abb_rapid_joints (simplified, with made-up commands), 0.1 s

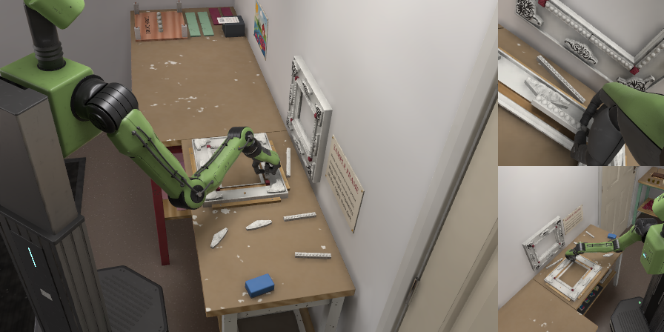R joints 12 27 91 -76 48, 528 -421 34, 1 2 -100, 68 -73 -1, 3, tips 18 34 106, 18 59 108, 7 45 63, -10 42 56. Torso joints 726. Base. Camera -659 -995 1171, 67 37 -64, 50 -86 3
MoveAbsJ [11.9,27.2,90.5,-76.2,47.8], v10, fine, tool0;
g_MoveTo 2.9;
Set_thumb [17.8,33.6,106.0];
Set_index [18.4,58.5,108.1];
Set_middle [6.7,44.6,63.0];
Set_ring [-10.1,42.3,56.0];
Set_torso [726.2];
Set_base [0.0,0.0,0.0];

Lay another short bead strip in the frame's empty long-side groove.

MoveAbsJ [11.8,27.0,89.3,-75.1,47.5], v50, fine, tool0;
g_MoveTo 0.0;
Set_thumb [17.9,39.4,103.9];
Set_index [19.4,52.7,105.3];
Set_middle [6.7,44.6,62.9];
Set_ring [-10.1,42.4,56.0];
